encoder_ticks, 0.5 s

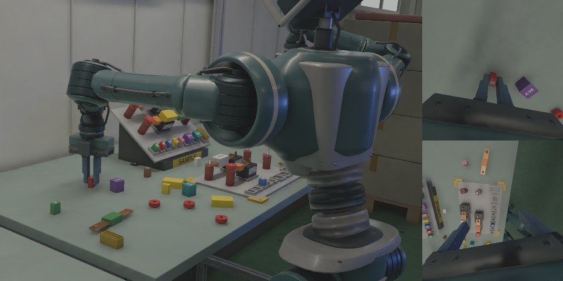R joints 120 73 -95 120 -70 106 -72, 348 -315 261, 0 0 -100, -85 -53 0, 110. L joints 91 30 -112 67 -80 72 -21, 572 224 24, -1 0 -100, -83 -56 1, 17. Torso joints 370. Base. Camera -612 906 480, 71 -67 -24, -67 -74 7
3419,2877,963,3411,1249,3253,1223,110,3087,2393,779,2805,1139,2863,1804,17,370,0,0,2048

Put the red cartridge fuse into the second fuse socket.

3419,2877,963,3412,1249,3254,1224,110,3104,2400,782,2826,1141,2876,1809,0,371,0,0,2048
